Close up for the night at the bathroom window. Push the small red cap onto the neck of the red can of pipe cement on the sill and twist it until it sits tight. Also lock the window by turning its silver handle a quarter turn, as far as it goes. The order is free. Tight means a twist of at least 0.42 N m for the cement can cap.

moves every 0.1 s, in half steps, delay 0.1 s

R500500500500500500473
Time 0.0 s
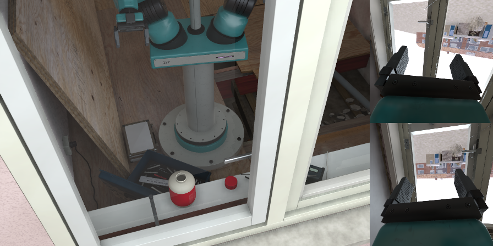C549 R436762568512554417597512521094 L570753610485546413598495481094

R509508493503502494500 L497512492503498506500
R521522483508506485500 L491530479510496518500
R539542469516512474500 L485552462516492529500
R554556457523518465500 L479570449523486540500
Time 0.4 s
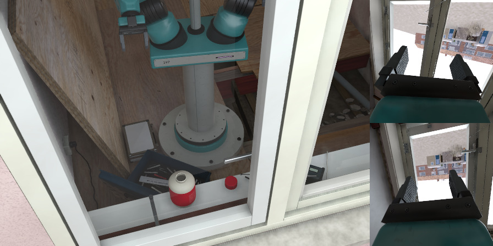C549 R439766565514557419598503518068 L569757606483549414598505483094

R564566450526524461500 L474584438526484546500
R563566452526526461500 L474584438526482548500
R563564452525528463500 L474584438528480548500
R561564452525530463500 L474584440528480546500
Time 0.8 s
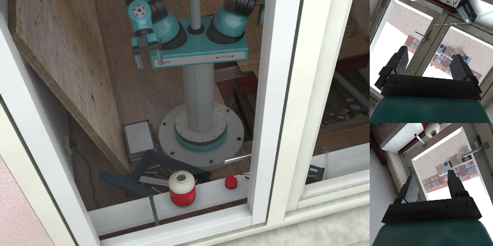C549 R452780554518567428596472498067 L564776593474557422591541500094

R564566450525530465500 L474584440528480548500
R562564450525532467500 L476582440528478548500
R561564452525534467500 L478580442528476548500
R561564452525536469500 L476576442526474546500
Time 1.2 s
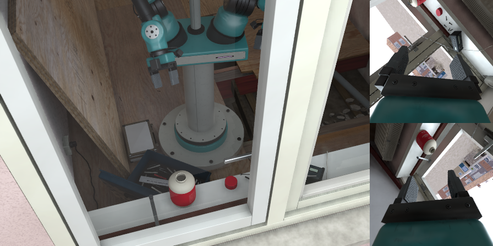C549 R466794543521575438582452468067 L558795580465562430568568526094

R564564450523538469500 L478574442526472546500
R564564450522540471500 L478572444526470546500
R562564450522540471500 L479570447524470546500
R564564450522540471500 L481568447524470546500
